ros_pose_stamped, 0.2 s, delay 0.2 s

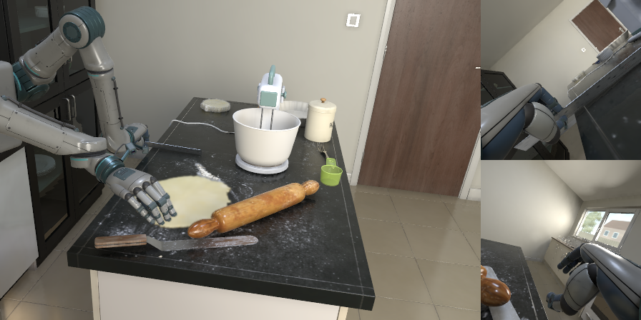R 702 4 113, 59 12 -80, 78 -33 53, 48, tips 15 16 122, 21 79 123, 5 79 123, -13 80 119, -28 81 107. L 289 476 13, -17 58 -79, 21 -77 -61, 0, tips 17 -46 117, 21 -57 122, 4 -58 121, -13 -58 120, -27 -60 108. Camera 1179 -668 616, -38 83 -41, 89 44 8
right_pose: {position: {x: 0.7019, y: 0.0044, z: 0.1130}, orientation: {x: 0.763, y: 0.563, z: 0.289, w: 0.135}}
right_gripper: {position: 0.0478}
right_thumb: {thumb_x: 0.0152, thumb_y: 0.0163, thumb_z: 0.1223}
right_index: {index_x: 0.0208, index_y: 0.0794, index_z: 0.1232}
right_middle: {middle_x: 0.0045, middle_y: 0.0788, middle_z: 0.1226}
right_ring: {ring_x: -0.0126, ring_y: 0.0796, ring_z: 0.1193}
right_little: {little_x: -0.0276, little_y: 0.0806, little_z: 0.1067}
left_pose: {position: {x: 0.2893, y: 0.4760, z: 0.0130}, orientation: {x: -0.938, y: -0.126, z: 0.048, w: 0.318}}
left_gripper: {position: 0.0000}
left_thumb: {thumb_x: 0.0171, thumb_y: -0.0456, thumb_z: 0.1170}
left_index: {index_x: 0.0213, index_y: -0.0570, index_z: 0.1216}
left_middle: {middle_x: 0.0042, middle_y: -0.0578, middle_z: 0.1214}
left_ring: {ring_x: -0.0128, ring_y: -0.0576, ring_z: 0.1201}
left_little: {little_x: -0.0273, little_y: -0.0598, little_z: 0.1077}

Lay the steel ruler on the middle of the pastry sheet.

right_pose: {position: {x: 0.7018, y: 0.0042, z: 0.1130}, orientation: {x: 0.763, y: 0.563, z: 0.289, w: 0.135}}
right_gripper: {position: 0.0481}
right_index: {index_x: 0.0217, index_y: 0.0792, index_z: 0.1233}
right_ring: {ring_x: -0.0126, ring_y: 0.0800, ring_z: 0.1194}
right_little: {little_x: -0.0276, little_y: 0.0808, little_z: 0.1066}
left_pose: {position: {x: 0.2902, y: 0.4737, z: 0.0164}, orientation: {x: -0.938, y: -0.126, z: 0.048, w: 0.318}}
left_gripper: {position: 0.0004}
left_thumb: {thumb_x: 0.0195, thumb_y: -0.0687, thumb_z: 0.1018}
left_index: {index_x: 0.0202, index_y: -0.0399, index_z: 0.1143}
left_middle: {middle_x: 0.0044, middle_y: -0.0504, middle_z: 0.1172}
left_ring: {ring_x: -0.0127, ring_y: -0.0564, ring_z: 0.1199}
left_little: {little_x: -0.0273, little_y: -0.0577, little_z: 0.1077}
